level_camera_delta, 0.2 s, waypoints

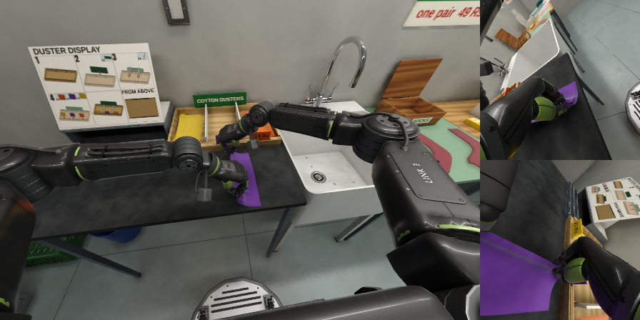R -43 461 478, -2 98 20, -99 -4 12, 0, tips 16 37 125, 25 47 125, 3 46 125, -10 43 56, -22 42 51. L -13 464 292, 1 100 4, -96 2 -28, 0, tips 17 -43 125, 22 -58 126, 6 -51 128, -9 -41 58, -21 -40 52. Base. Head -8 47. Camera 506, 0 73 68, 100 0 0

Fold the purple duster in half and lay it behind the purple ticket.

R511454501500500500500t502519493i495492497m502493496r500500500l501500500 L511455501t500483493i499506498m498513493r500500500l500500500 B500500500
